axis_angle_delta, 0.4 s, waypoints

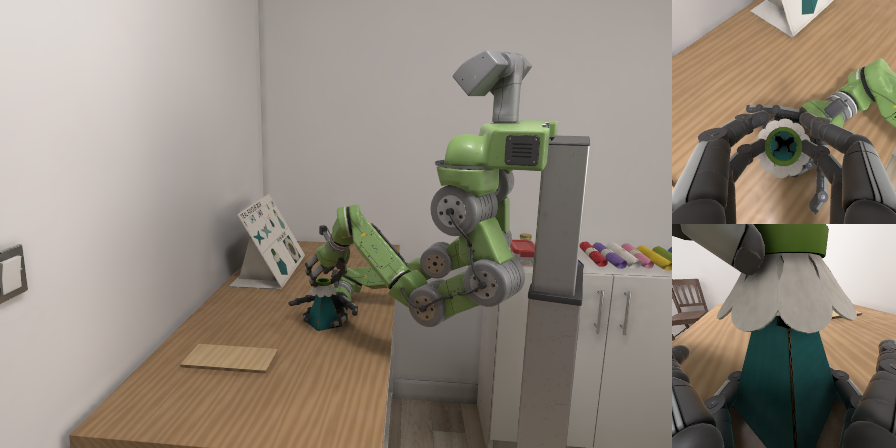R 507 39 35, -2 99 -13, 100 2 -1, 126, tips 18 -100 127, 18 102 130, -18 47 146, -18 -38 147. L 519 9 143, 50 -36 -79, -58 -82 0, 33, tips 18 25 146, 18 -24 147, -18 -27 147, -18 26 147. Base. Camera -142 1403 657, 39 -89 -22, -91 -40 0

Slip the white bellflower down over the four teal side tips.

right position: 0.0 0.0 -0.1; rotation: 0.98 -0.12 0.16 0.1; index: 0.0 0.0 0.0; middle: 0.0 -0.9 0.0; ring: 0.0 0.8 0.0
left position: 0.0 -0.1 -2.3; gripper: 3.3; thumb: 0.0 0.0 0.1; index: 0.0 0.0 0.0; middle: 0.0 2.2 -0.7; ring: 0.0 -2.1 -0.7
base: 0.0 0.0 0.0
